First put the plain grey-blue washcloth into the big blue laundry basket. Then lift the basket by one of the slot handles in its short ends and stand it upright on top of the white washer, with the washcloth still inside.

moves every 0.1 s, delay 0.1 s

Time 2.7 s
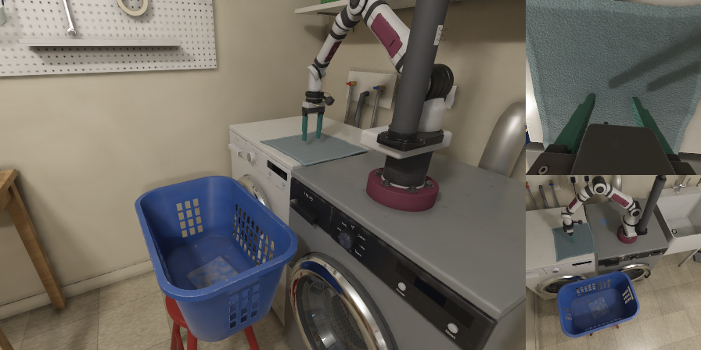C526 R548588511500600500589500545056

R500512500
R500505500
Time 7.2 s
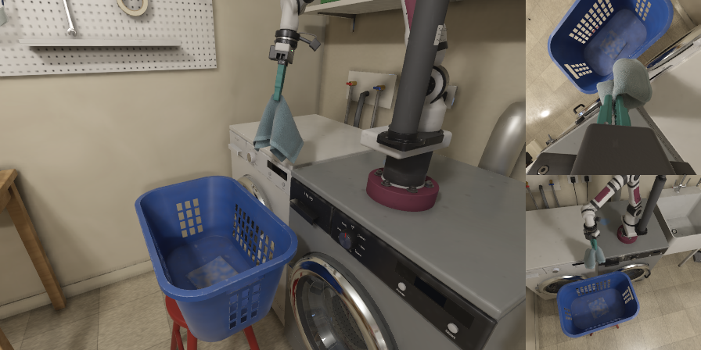C526 R506540450484597483524521595004

R472522459497488505500
R472524460498488505500
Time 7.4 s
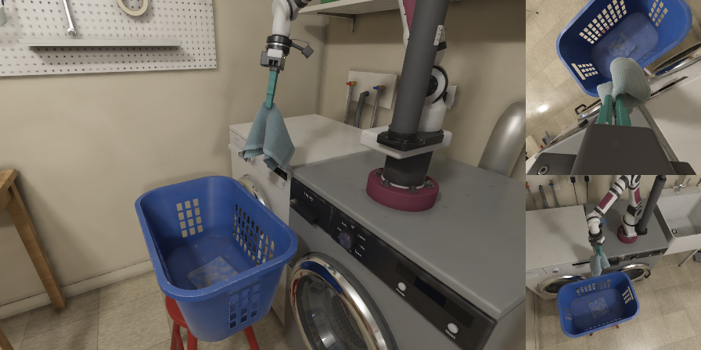C526 R500544441483596480515523596004

R473526461498489504500
R474529462498489504500
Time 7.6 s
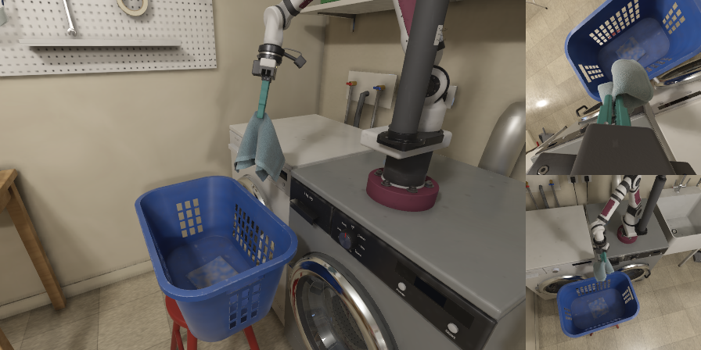C526 R494550432482596477507524597004

R474530463498490504500
R475531464498490504500
